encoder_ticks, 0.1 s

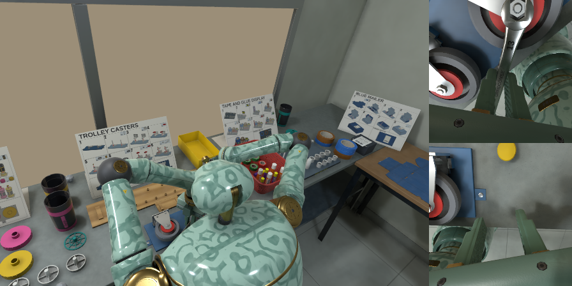R joints 140 55 -115 136 135 -95 90, 389 -214 115, 0 0 -100, 25 -97 0, 40. L joints 135 -1 -110 112 140 -80 63, 351 -27 77, -7 11 -99, -86 -50 0, 13. Torso joints 189. Base. Camera -184 315 926, 64 -50 -58, -55 -83 10
3637,2674,744,3597,3579,966,3069,40,3582,2040,797,3328,3644,1141,2763,13,189,0,0,2048

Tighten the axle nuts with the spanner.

3637,2675,744,3597,3579,965,3069,40,3565,2054,806,3325,3633,1108,2691,0,189,0,0,2048
